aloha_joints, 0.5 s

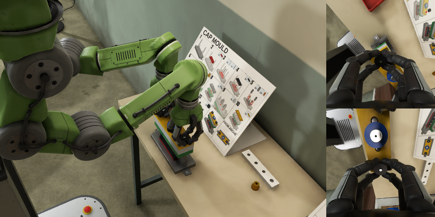R joints 0 -27 70 69 120 147 128, 445 -198 138, 0 -1 -100, 99 -13 0, 3, tips 19 -9 145, 18 10 145, -18 9 145, -18 -9 145. L joints -35 -6 65 49 128 138 -55, 449 -58 138, 0 0 -100, 80 -61 0, 2, tips 19 9 144, 18 -9 144, -18 -9 144, -18 10 145. Torso joints 768. Base. Camera 35 -767 920, 37 63 -68, 87 -48 2
[-0.605, -0.107, 1.136, 0.854, 2.229, 2.407, -0.960, 0.02, 0.019, 0.009, 0.144, 0.018, -0.009, 0.144, -0.018, -0.009, 0.144, -0.018, 0.010, 0.145, -0.006, -0.468, 1.229, 1.203, 2.096, 2.568, 2.233, 0.02, 0.019, -0.009, 0.145, 0.018, 0.010, 0.145, -0.018, 0.009, 0.145, -0.018, -0.009, 0.145, 0.768, 0.000, 0.000, 0.000]

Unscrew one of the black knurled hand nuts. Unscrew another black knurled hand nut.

[-0.606, -0.027, 0.931, 1.052, 2.105, 2.564, 0.101, 0.00, 0.018, 0.001, 0.140, 0.018, 0.005, 0.137, -0.018, 0.005, 0.138, -0.018, -0.005, 0.138, -0.003, -0.564, 1.415, 1.046, 2.212, 2.428, 1.158, 0.00, 0.018, -0.006, 0.144, 0.018, 0.002, 0.142, -0.018, 0.003, 0.143, -0.018, -0.002, 0.142, 0.768, 0.000, 0.000, 0.000]
